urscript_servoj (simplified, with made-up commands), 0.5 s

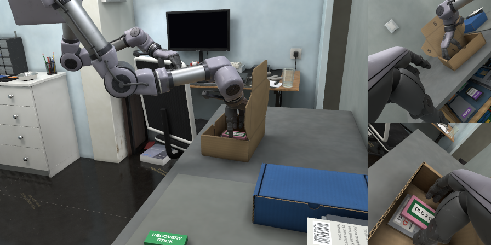R joints 21 -4 76 27 -74 -56, 557 -145 879, 1 2 -100, 59 81 2, 68, tips 15 2 125, 24 84 126, 5 86 125, -14 84 122, -36 84 110. L joints -16 23 129 60 -59 -38, 404 190 1012, 27 -33 -91, -58 69 -43, 71, tips 15 12 123, 26 -105 125, 5 -44 75, -11 -40 66, -27 -38 59. Torso joints 666. Base. Camera 208 -1148 1297, 16 93 -34, 98 -19 -5
right: servoj([0.3643, -0.0774, 1.3188, 0.4692, -1.2842, -0.9746])
right: rq_move(75)
right: set_thumb([0.015, 0.002, 0.125])
right: set_index([0.024, 0.084, 0.126])
right: set_middle([0.005, 0.086, 0.125])
right: set_ring([-0.014, 0.084, 0.122])
right: set_little([-0.036, 0.084, 0.110])
left: servoj([-0.2711, 0.4011, 2.2547, 1.0417, -1.0288, -0.6706])
left: rq_move(65)
left: set_thumb([0.015, 0.012, 0.123])
left: set_index([0.026, -0.105, 0.125])
left: set_middle([0.005, -0.044, 0.075])
left: set_ring([-0.011, -0.040, 0.066])
left: set_little([-0.027, -0.038, 0.059])
set_torso([0.666])
set_base([0.000, 0.000, 0.0000])

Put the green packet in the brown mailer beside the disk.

right: servoj([0.2427, 0.0134, 1.7405, 0.5229, -1.5651, -0.8353])
right: rq_move(92)
right: set_thumb([0.015, 0.007, 0.125])
right: set_index([0.024, 0.084, 0.125])
right: set_middle([0.005, 0.083, 0.125])
right: set_ring([-0.014, 0.085, 0.121])
left: servoj([-0.2720, 0.3988, 2.2553, 1.0405, -1.0297, -0.6712])
left: set_middle([0.005, -0.043, 0.074])
set_base([0.000, 0.000, -0.0001])
